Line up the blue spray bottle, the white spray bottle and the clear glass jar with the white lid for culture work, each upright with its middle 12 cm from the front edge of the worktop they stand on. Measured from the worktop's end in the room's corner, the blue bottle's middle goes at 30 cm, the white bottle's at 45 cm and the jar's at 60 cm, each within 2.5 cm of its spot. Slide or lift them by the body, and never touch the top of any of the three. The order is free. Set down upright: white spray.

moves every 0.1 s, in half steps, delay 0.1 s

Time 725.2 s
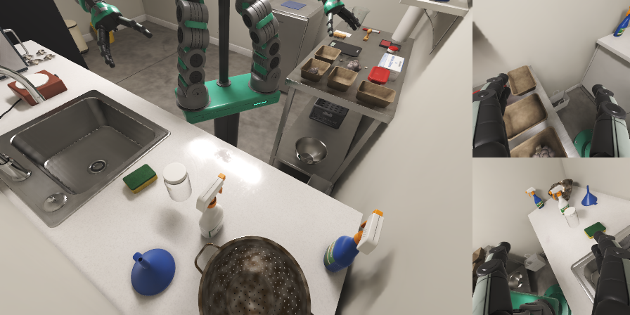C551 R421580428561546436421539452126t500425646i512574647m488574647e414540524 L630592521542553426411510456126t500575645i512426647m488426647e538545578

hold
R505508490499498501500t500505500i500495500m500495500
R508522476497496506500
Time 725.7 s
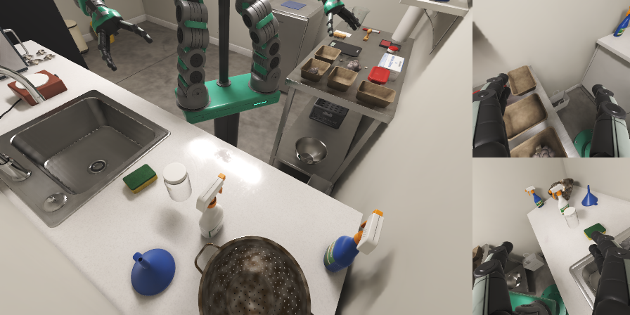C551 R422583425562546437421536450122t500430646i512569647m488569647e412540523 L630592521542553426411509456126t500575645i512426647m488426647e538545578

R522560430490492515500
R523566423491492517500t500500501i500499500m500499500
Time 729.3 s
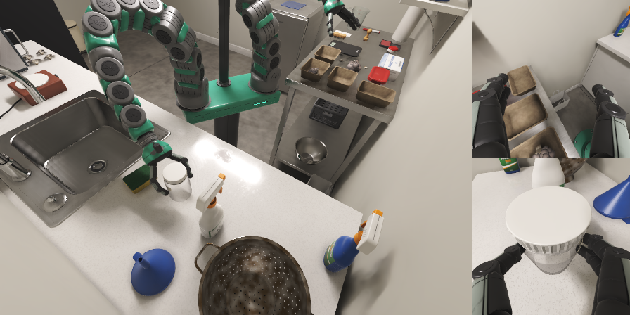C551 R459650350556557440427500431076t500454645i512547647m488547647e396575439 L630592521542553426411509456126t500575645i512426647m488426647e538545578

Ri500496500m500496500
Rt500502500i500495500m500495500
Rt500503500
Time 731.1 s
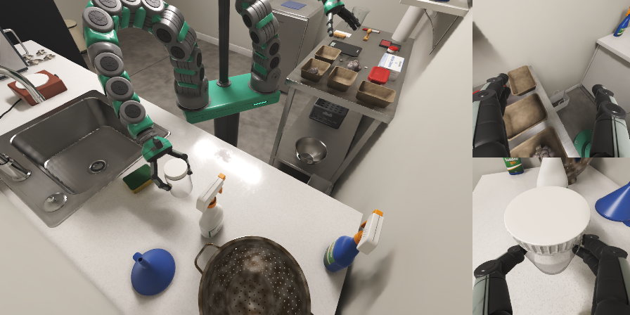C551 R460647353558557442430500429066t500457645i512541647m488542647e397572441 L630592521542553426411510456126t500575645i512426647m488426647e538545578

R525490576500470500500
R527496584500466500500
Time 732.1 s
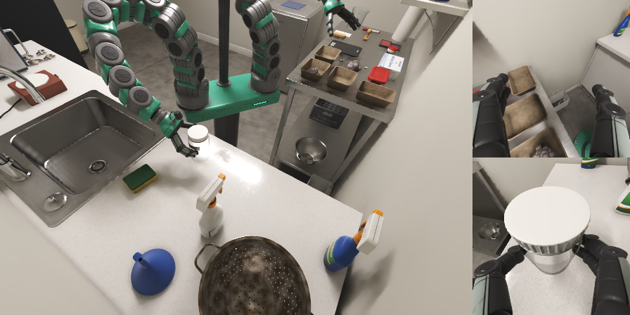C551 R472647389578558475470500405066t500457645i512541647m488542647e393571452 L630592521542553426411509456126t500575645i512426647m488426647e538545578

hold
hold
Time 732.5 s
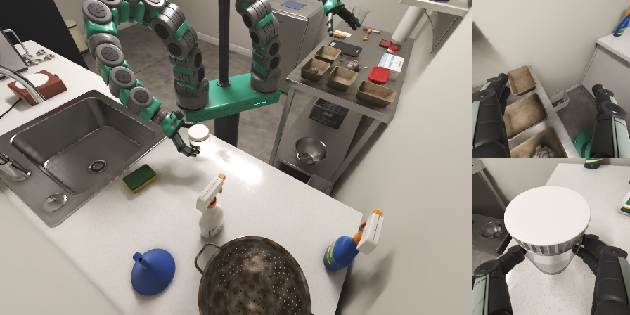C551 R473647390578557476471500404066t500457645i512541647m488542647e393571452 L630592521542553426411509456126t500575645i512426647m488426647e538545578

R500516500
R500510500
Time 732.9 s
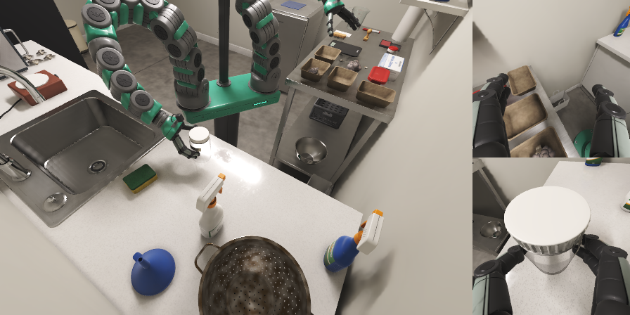C551 R473650390579557477471500404066t500457645i512541647m488542647e392574451 L630592521542553426411509456126t500575645i512426647m488426647e538545578

hold
hold
R500500500t500517498i500487499m500487499
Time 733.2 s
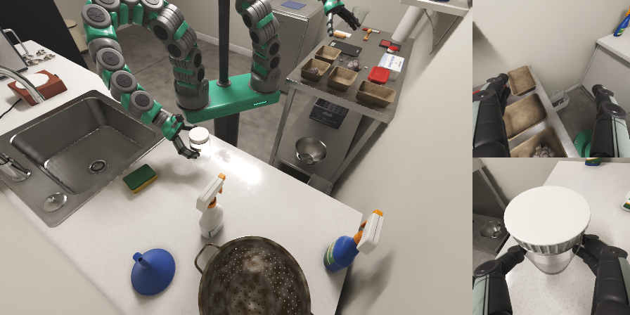C551 R473650390579557477471500404067t500457645i512541647m488542647e392574451 L630592521542553426411509456126t500575645i512426647m488426647e538545578

Rt500499500i500499500m500499500
Ri500501500m500501500
Rt500499500i500501500m500501500
Rt500499500i500502500m500502500
Rt500498500i500503500m500503500
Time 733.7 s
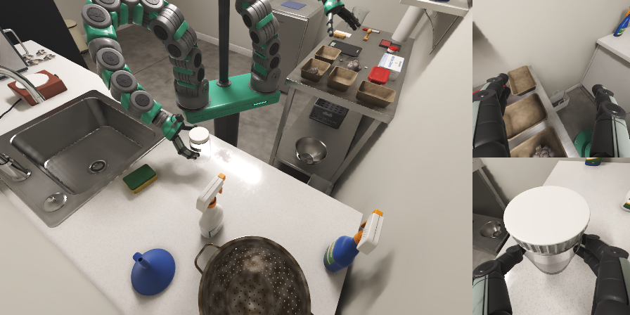C551 R473650390579557477471500404072t500454645i512543647m488544647e392574451 L630592521542553426411509456126t500575645i512426647m488426647e538545578

Rt500492500i500509500m500508500
Rt500487500i500514500m500513500
Rt500485500i500516500m500515500
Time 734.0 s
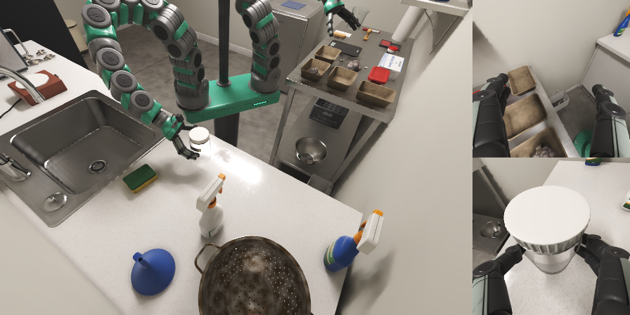C551 R473650390579557477471500404076t500452645i512545647m488546647e392574451 L630592521542553426411509456126t500575645i512426647m488426647e538545578

R496496501t500499500i500501500m500501500
R486490505t500499500i500502500m500502500
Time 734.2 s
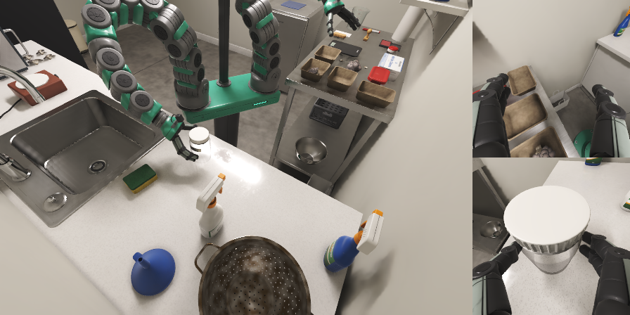C551 R473650390579557477471500404095t500443646i512555647m488556647e392574451 L630592521542553426411509456126t500575645i512426647m488426647e538545578

R470480509t500495500i500505500m500505500
R453468514t500488500i500512499m500512499
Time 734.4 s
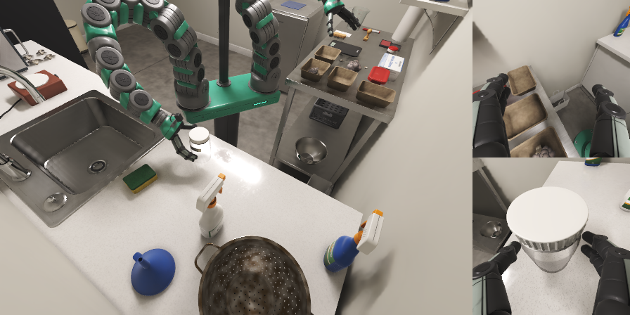C551 R471649391578557476471500404094t500443646i512555647m488555647e391573452 L630592521542553426411509456126t500575645i512426647m488426647e538545578

R453454514
R486436505503506500500
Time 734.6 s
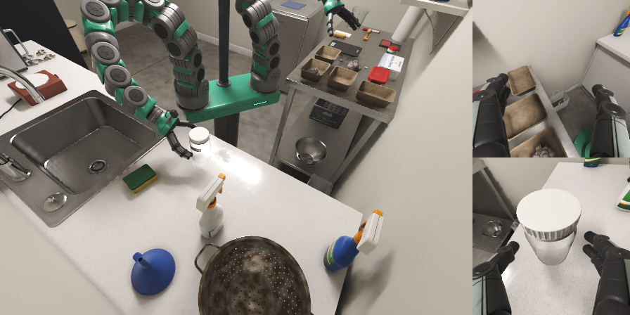C551 R467646392578557476471500404107t500437646i512561647m488561647e390571456 L630592521542553426411509456126t500575645i512426647m488426647e538545578

R530426494504510499500
R563430476503512500500m500501500
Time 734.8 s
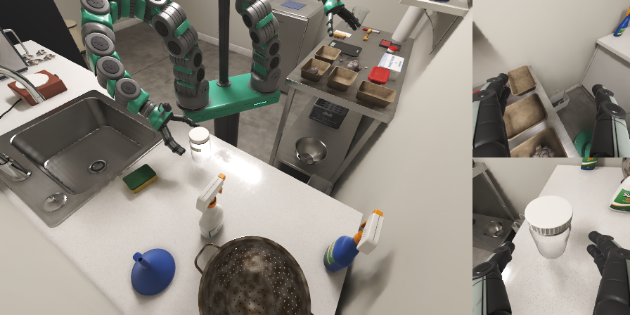C551 R464640393578558475470500405117t500432646i512566646m488566646e391566460 L630592521542553426411510456126t500575645i512426647m488426647e538545578

R577446460501510499500i500501500
R585460447501510499500
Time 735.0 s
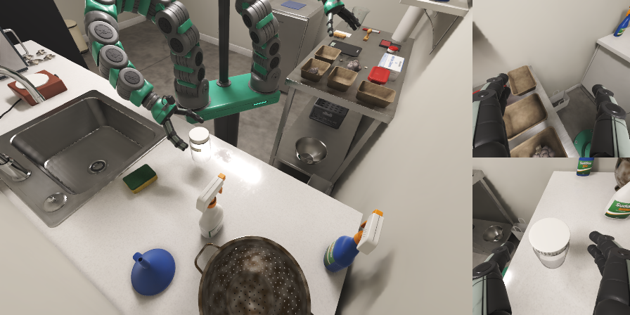C551 R470632390576558473465502406118t500431646i512567646m488567646e397560461 L630592521542553426411510456126t500575645i512426647m488426647e538545578

R586470440500510497500
R585480433499510499500
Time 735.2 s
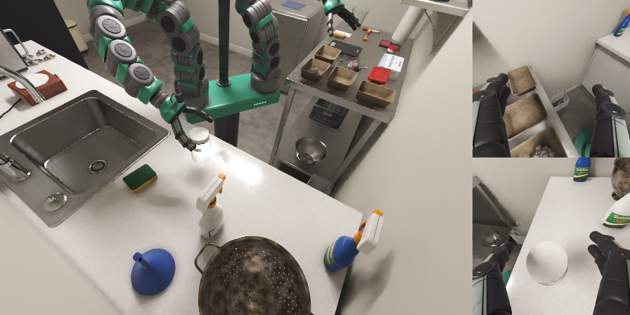C551 R479628385576559471463503407119t500431646i512567646m488567646e403556456 L630592521542553426411510456126t500575645i512426647m488426647e538545578

R585486430499508499500
R585490427499508499500
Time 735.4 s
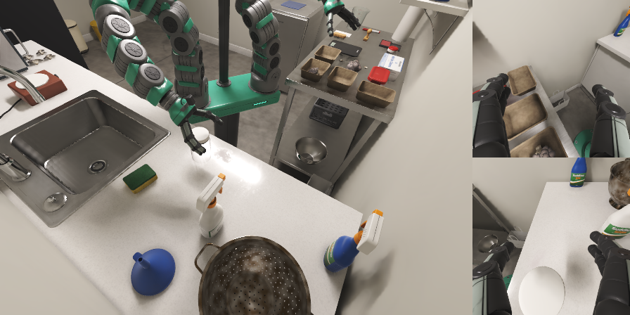C551 R487625378575559469460503408119t500431646i512568646m488567646e409554449 L630592521542553426411510456126t500575645i512426647m488426647e538545578

R587494426499508499500
R584498426499508499500
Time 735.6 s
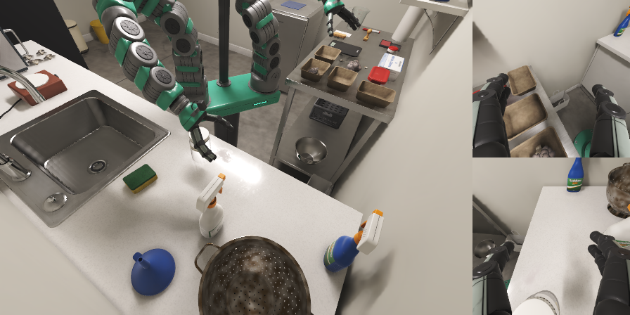C551 R496624371574559467458503409119t500431646i512568646m488567646e416553441 L630592521542553426411510456126t500575645i512426647m488426647e538545578

R581500423497508500500
R583506424497508500500
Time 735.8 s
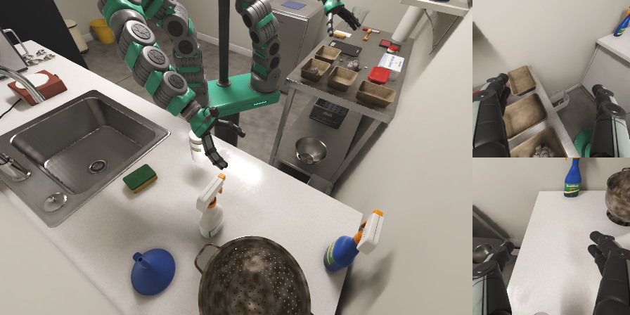C551 R505623363573559466456503410119t500431646i512568646m488567646e424552434 L630592521542553426411510456126t500575645i512426647m488426647e538545578

R583506424497508500500
R583508424499508499500
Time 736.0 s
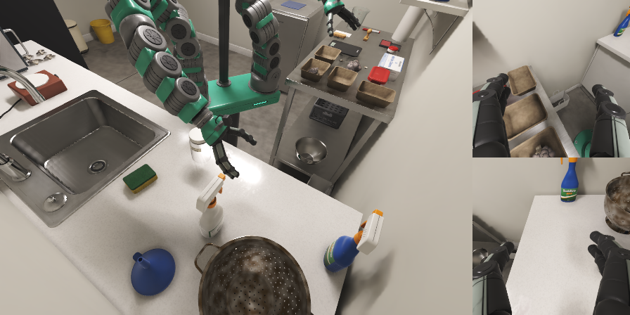C551 R513623354572559464454502411119t500431646i512568646m488567646e432553426 L630592521542553426411510456126t500575645i512426647m488426647e538545578

R581510423497506500500
R580512424497506500500
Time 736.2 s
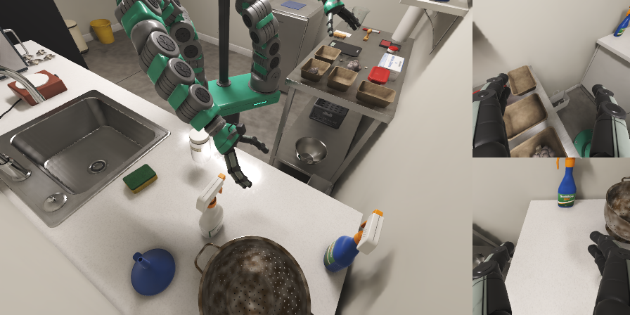C551 R522624347572559462452503412119t500431646i512568646m488567646e441553420 L630592521542553426411510456126t500575645i512426647m488426647e538545578

R578516423497508500500
R578520423
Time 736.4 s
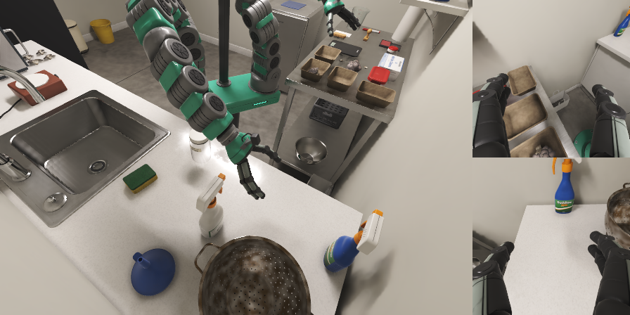C551 R530624339571559461451502413119t500431646i512568646m488567646e450555413 L630592521542553426411510456126t500575645i512426647m488426647e538545578

R578522423497506500500
R578528423497506500500
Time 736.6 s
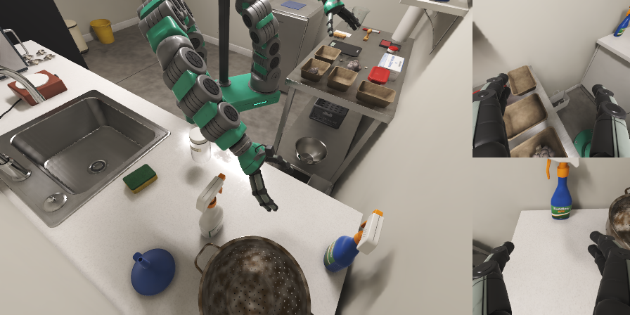C551 R538626330570559460449502414119t500431646i512568646m488567646e459558407 L630592521542553426411510456126t500575645i512426647m488426647e538545578

R574528424496506498500
R567530434496506498500
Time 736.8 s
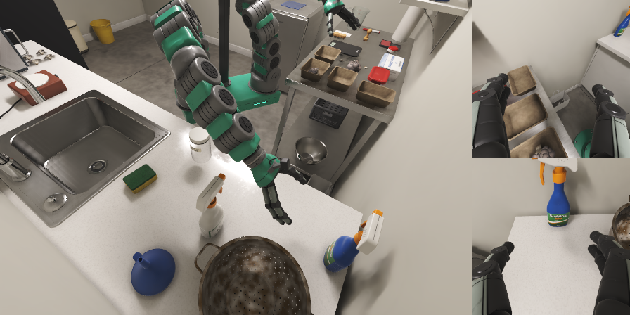C551 R546628322569559459448501415119t500431646i512568646m488567646e469561401 L630592521542553426411510456126t500575645i512426647m488426647e538545578

R555528445
R541520456497504500500
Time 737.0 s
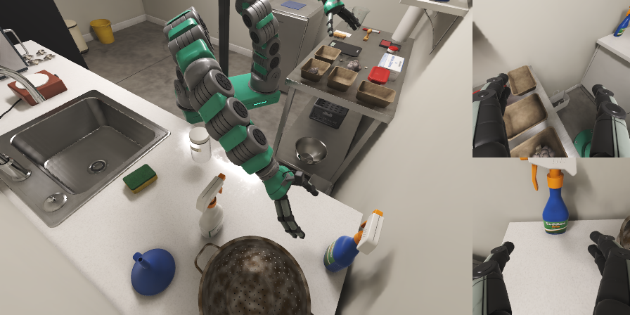C551 R553631315569558457447501415119t500431646i512568646m488567646e477566396 L630592521542553426411510456126t500575645i512426647m488426647e538545578

R528520471
R513510485
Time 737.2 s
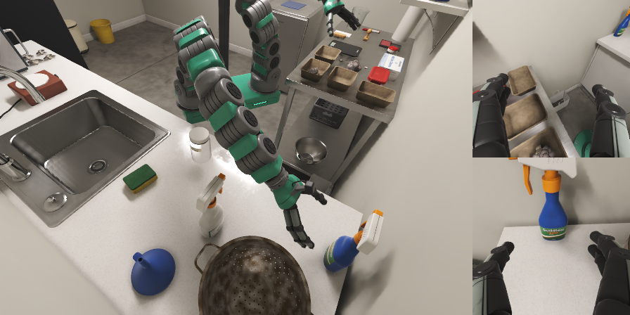C551 R558633311569558456446501416119t500431646i512568646m488567646e483570393 L630592521542553426411510456126t500575645i512426647m488426647e538545578

hold
hold
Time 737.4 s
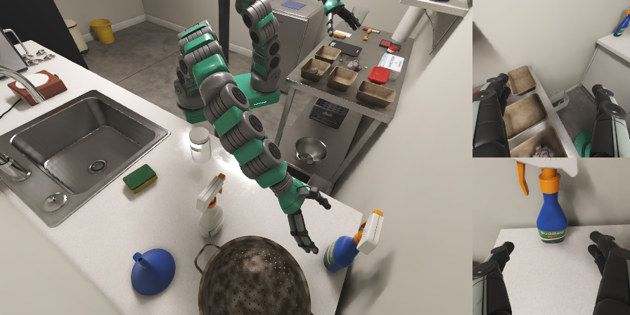C551 R560634309568558456446500416119t500431646i512568646m488567646e485571392 L630592521542553426411510456126t500575645i512426647m488426647e538545578

R500502500
hold
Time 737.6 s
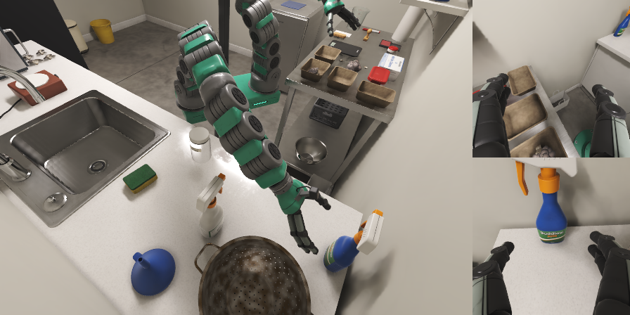C551 R560634309568558456445500416119t500431646i512568646m488567646e485571392 L630592521542553426411509456126t500575645i512426647m488426647e538545578

Rt500502500i500498500m500498500
R513510490t500507500i500492500m500492500
R532526478500502500500t500512500i500487500m500487500
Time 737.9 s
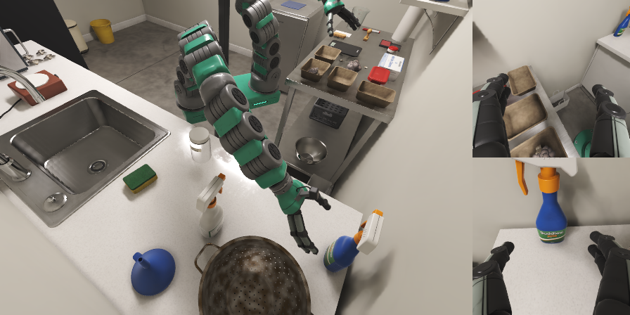C551 R560635309568558455445500416118t500432646i512567646m488567646e485572392 L630592521542553426411509456126t500575645i512426647m488426647e538545578

R548542469i500489500m500489500
R556550463t500507500i500494500m500494500
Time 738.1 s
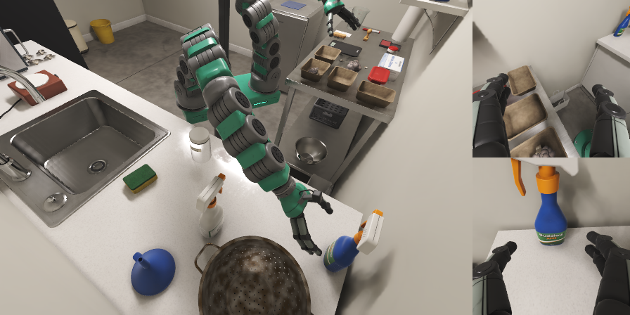C551 R563637306568558455445500416105t500438646i512560646m488560646e488574391 L630592521542553426411510456126t500575645i512426647m488426647e538545578

R553542463t500498501i500496501m500496501
R549542470t500493500i500499500m500499500
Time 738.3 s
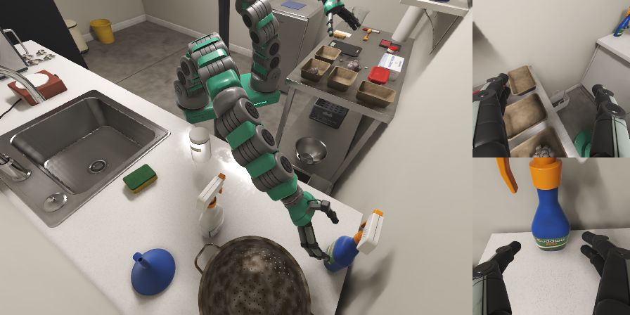C551 R568641302568558455445500417094t500443646i512555646m488555646e495580387 L630592521542553426411510456126t500575645i512426647m488426647e538545578

R533526477t500499499i500499500m500499500
R522522485t500505499
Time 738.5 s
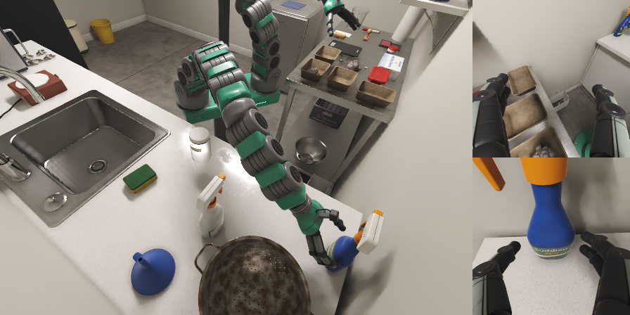C551 R574646299568558455445500416096t500440646i512554647m488554647e501586385 L630592521542553426411510456126t500575645i512426647m488426647e538545578

R512506492t500512500i500493500m500493500
Rt500502500i500500501m500501500
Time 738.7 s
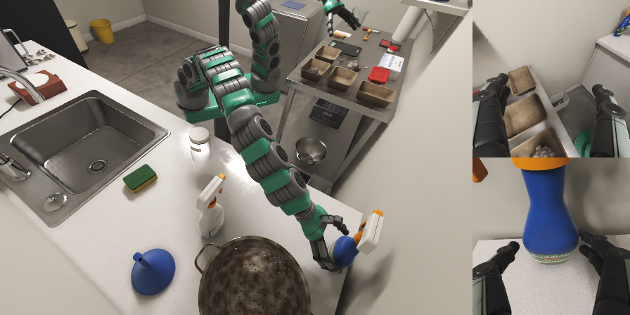C551 R576648297568558455445500417095t500441646i512553647m488553647e503590384 L630592521542553426411510456126t500575645i512426647m488426647e538545578

Rt500501500i500501500m500501500
hold
